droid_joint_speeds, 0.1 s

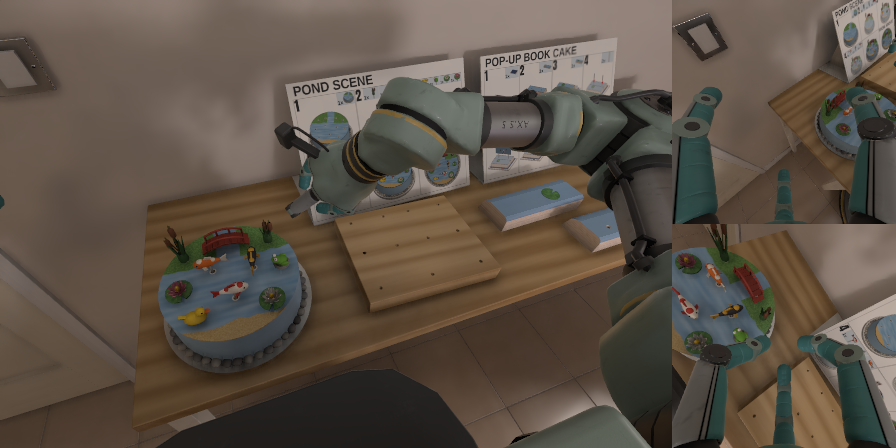R joints 89 47 -78 134 -143 90 -58, 484 -110 200, 54 34 -77, 51 -86 -2, 36, tips 0 -26 147, 23 13 146, -23 13 147. L joints 40 85 -18 135 -113 57 -64, 464 294 309, 76 -46 -46, -36 -89 28, 142, tips 0 82 147, 71 -41 147, -71 -41 147. Torso joints 375. Base. Head -19 46. Camera 101 -25 551, 65 -22 -72, -32 -95 0

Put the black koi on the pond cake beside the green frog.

[-0.38, 0.35, 0.24, 0.12, -0.11, -0.53, 0.25, 0.74, 0.000, 0.000, 0.000, 0.000, 0.000, 0.000, 0.000, 0.000, 0.000, 0.00, 0.00, 0.00, -0.01, 0.00, 0.00, -0.01, 0.00, 0.000, 0.000, 0.000, 0.000, 0.000, 0.000, 0.000, 0.000, 0.000, 0.000, 0.000, 0.000, 0.00, 0.00, 0.00]
